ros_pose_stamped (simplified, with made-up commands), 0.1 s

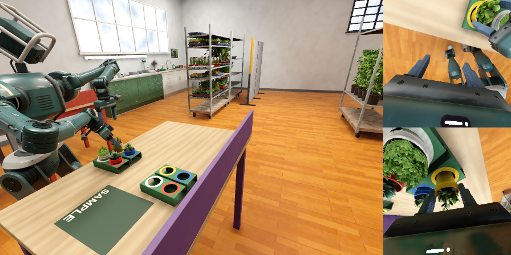R 386 -10 82, 39 31 -87, -58 81 2, 54. L 316 120 178, 0 0 -100, -48 -87 0, 80. Base. Camera 765 -913 501, 3 93 -36, 100 -5 -4
right_pose: {position: {x: 0.3856, y: -0.0099, z: 0.0818}, orientation: {x: -0.293, y: 0.921, z: 0.089, w: 0.242}}
right_gripper: {position: 0.0541}
left_pose: {position: {x: 0.3159, y: 0.1200, z: 0.1777}, orientation: {x: 0.968, y: -0.250, z: 0.001, w: 0.002}}
left_gripper: {position: 0.0800}
base: {forward: 0.0000, left: 0.0000, turn_left: 0.000}

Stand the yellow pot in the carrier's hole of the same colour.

right_pose: {position: {x: 0.3849, y: -0.0105, z: 0.0652}, orientation: {x: -0.293, y: 0.920, z: 0.089, w: 0.242}}
right_gripper: {position: 0.0516}
left_pose: {position: {x: 0.3162, y: 0.1203, z: 0.1778}, orientation: {x: 0.968, y: -0.250, z: 0.001, w: 0.002}}
base: {forward: 0.0000, left: 0.0001, turn_left: 0.000}
